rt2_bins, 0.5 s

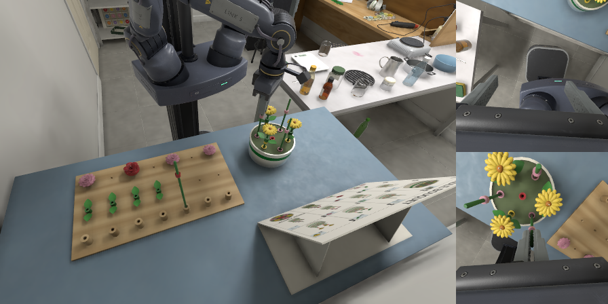R 502 -29 200, -1 0 -100, 42 -91 0, 5. L 297 193 351, 0 0 -100, 0 -100 0, 110. Camera 863 -456 632, -49 41 -76, 59 81 6

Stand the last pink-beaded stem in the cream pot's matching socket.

0 128 127 125 128 128 128 195 128 128 128 128 128 128 0
